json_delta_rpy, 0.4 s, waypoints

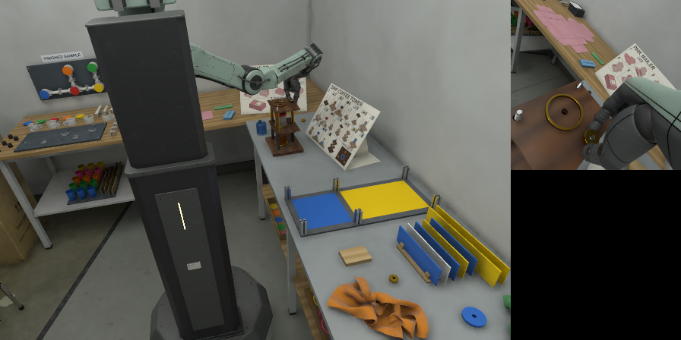R 485 -561 261, 0 0 -100, 94 34 0, 11, tips 18 34 149, 23 75 150, 8 54 85, -13 50 74. Base. Camera -1051 -116 885, 83 -13 -54, -19 -98 -7

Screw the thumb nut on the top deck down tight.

{"arm": {"position": {"x": -0.2, "y": 0.0, "z": 0.5}, "grip": 0.16, "thumb": {"thumb_x": 4.1, "thumb_y": -5.3, "thumb_z": 0.1}, "index": {"index_x": -3.1, "index_y": 5.8, "index_z": 0.2}, "middle": {"middle_x": 0.0, "middle_y": -0.1, "middle_z": -0.8}, "ring": {"ring_x": 0.0, "ring_y": 0.0, "ring_z": 0.1}}, "base": {"forward": -0.2, "left": 0.0, "turn_left": 0.0}}
